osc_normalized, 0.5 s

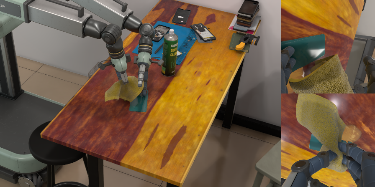R 731 -130 109, 17 15 -97, -67 74 0, 0, tips 0 7 140, 12 20 146, -12 21 146. L 780 -84 71, 25 -73 -63, 20 -60 78, 126, tips 0 75 146, 12 -70 148, -12 -70 148. Camera 1396 -1474 1254, -32 71 -62, 90 43 3

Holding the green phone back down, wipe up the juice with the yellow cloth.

[0.029, 0.079, -0.392, 0.010, -0.010, 0.000, 1.00, 0.000, 0.000, 0.000, 0.000, 0.000, 0.000, 0.000, 0.000, 0.000, -0.003, 0.001, -0.002, 0.000, 0.000, 0.000, -1.00, 0.000, 0.000, 0.000, 0.000, -0.024, -0.010, 0.000, -0.024, -0.010]
